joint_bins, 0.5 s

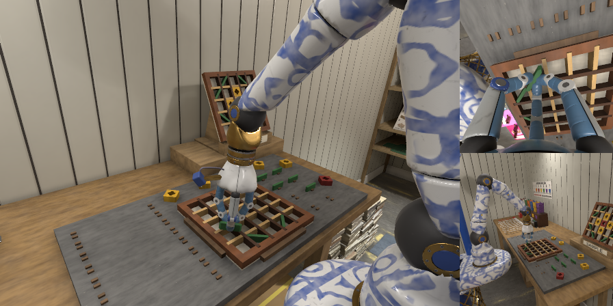R joints -26 12 -9 127 13 41 42, 384 136 71, -2 12 -99, 83 -56 -8, 3, tips 0 -14 147, 6 4 146, -5 4 145. Torso joints 519. Base. Camera -33 403 452, 78 -48 -39, -51 -86 4

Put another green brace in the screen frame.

127 129 128 130 130 123 131 0 128 128 128 128 127 128 128 127 127 128 128 128 128
